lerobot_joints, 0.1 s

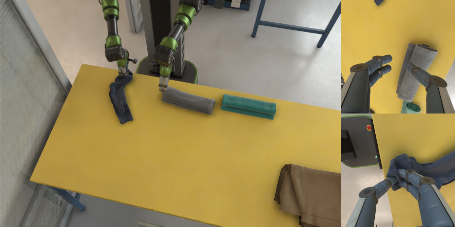R joints -20 -1 77 13 -110 21, 361 -97 850, 7 1 -100, 100 0 7, 0, tips 0 -8 146, 12 5 147, -12 6 147. L joints -9 -2 95 3 -111 10, 466 161 942, 37 0 -93, -93 0 -37, 26, tips 0 22 146, 12 -20 147, -12 -21 147. Torso joints 829. Base. Camera 1323 444 2328, -45 -14 -88, -24 97 -3
{"right_j1.pos": -20.2, "right_j2.pos": -0.8, "right_j3.pos": 77.2, "right_j4.pos": 12.6, "right_j5.pos": -110.3, "right_j6.pos": 20.6, "right_grip.pos": 0, "right_thumb_x.pos": 0.0, "right_thumb_y.pos": -8.2, "right_thumb_z.pos": 146.2, "right_index_x.pos": 11.5, "right_index_y.pos": 5.3, "right_index_z.pos": 146.6, "right_middle_x.pos": -11.5, "right_middle_y.pos": 5.8, "right_middle_z.pos": 147.2, "left_j1.pos": -9.4, "left_j2.pos": -1.5, "left_j3.pos": 94.8, "left_j4.pos": 2.9, "left_j5.pos": -111.0, "left_j6.pos": 9.9, "left_grip.pos": 20, "left_thumb_x.pos": 0.0, "left_thumb_y.pos": 22.1, "left_thumb_z.pos": 145.6, "left_index_x.pos": 11.5, "left_index_y.pos": -20.4, "left_index_z.pos": 146.8, "left_middle_x.pos": -11.5, "left_middle_y.pos": -20.8, "left_middle_z.pos": 147.0, "t1.pos": 828.6, "forward.pos": 0.0, "left.pos": 0.0, "turn_left.pos": 0.0}

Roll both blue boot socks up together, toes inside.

{"right_j1.pos": -18.5, "right_j2.pos": 5.1, "right_j3.pos": 68.7, "right_j4.pos": 13.5, "right_j5.pos": -114.0, "right_j6.pos": 19.1, "right_grip.pos": 0, "right_thumb_x.pos": 0.0, "right_thumb_y.pos": 10.5, "right_thumb_z.pos": 136.8, "right_index_x.pos": 11.5, "right_index_y.pos": -7.8, "right_index_z.pos": 140.7, "right_middle_x.pos": -11.5, "right_middle_y.pos": -9.1, "right_middle_z.pos": 140.2, "left_j1.pos": -9.4, "left_j2.pos": -1.6, "left_j3.pos": 94.8, "left_j4.pos": 2.9, "left_j5.pos": -111.0, "left_j6.pos": 9.9, "left_grip.pos": 20, "left_thumb_x.pos": 0.0, "left_thumb_y.pos": 22.2, "left_thumb_z.pos": 145.9, "left_index_x.pos": 11.5, "left_index_y.pos": -20.7, "left_index_z.pos": 146.9, "left_middle_x.pos": -11.5, "left_middle_y.pos": -20.5, "left_middle_z.pos": 147.0, "t1.pos": 828.5, "forward.pos": -0.1, "left.pos": 0.0, "turn_left.pos": 0.0}
